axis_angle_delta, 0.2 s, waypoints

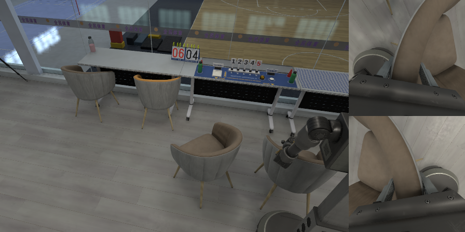R 442 -194 776, 17 1 -99, -74 -66 -13, 63. L 434 176 776, 16 0 -99, 76 -63 12, 63. Base. Camera -933 772 2269, 72 20 -67, 27 -96 0

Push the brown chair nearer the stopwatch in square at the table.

right position: -0.2 0.0 1.0; rotation: 0.60 -0.64 0.47 0.7; gripper: 3.0
left position: -0.1 -0.1 0.6; rotation: -0.43 -0.90 -0.04 0.6; gripper: 3.0
base: 1.4 0.0 0.5
